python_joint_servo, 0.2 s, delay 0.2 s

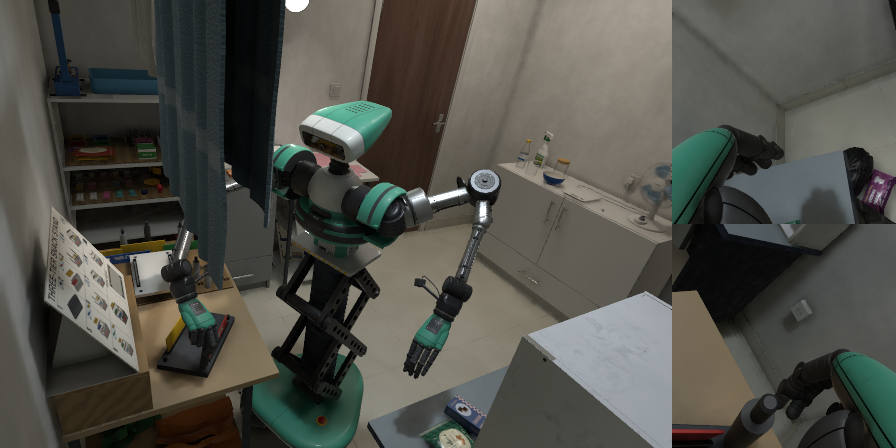R joints 84 22 -99 66 122 -47 -71, 552 12 105, 14 6 -99, -9 99 5, 39, tips 15 20 125, 24 74 126, 6 74 125, -10 40 66, -21 39 60. L joints 61 147 -99 135 114 -20 -32, 171 482 151, -5 0 -100, -100 -1 5, 96, tips 15 12 123, 21 -106 124, 4 -106 125, -13 -107 122, -28 -104 102. Torso joints 313. Base. Camera 1067 786 1014, -71 -52 -47, -64 76 13
right.servo_j([1.462, 0.385, -1.731, 1.146, 2.129, -0.826, -1.234])
right.gripper.move(0.039)
right.move_thumb(0.015, 0.020, 0.125)
right.move_index(0.024, 0.074, 0.126)
right.move_middle(0.006, 0.074, 0.125)
right.move_ring(-0.010, 0.040, 0.066)
right.move_little(-0.021, 0.039, 0.060)
left.servo_j([1.066, 2.561, -1.731, 2.364, 1.982, -0.344, -0.564])
left.gripper.move(0.096)
left.move_thumb(0.015, 0.012, 0.123)
left.move_index(0.021, -0.106, 0.124)
left.move_middle(0.004, -0.106, 0.125)
left.move_ring(-0.013, -0.107, 0.122)
left.move_little(-0.028, -0.104, 0.102)
torso.move(0.313)
base.move(0.000, 0.000, 0.000)

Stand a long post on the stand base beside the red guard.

right.servo_j([1.427, 0.493, -1.704, 1.302, 2.079, -0.674, -1.285])
right.gripper.move(0.040)
right.move_thumb(0.015, 0.019, 0.125)
left.servo_j([1.066, 2.562, -1.731, 2.364, 1.981, -0.344, -0.564])
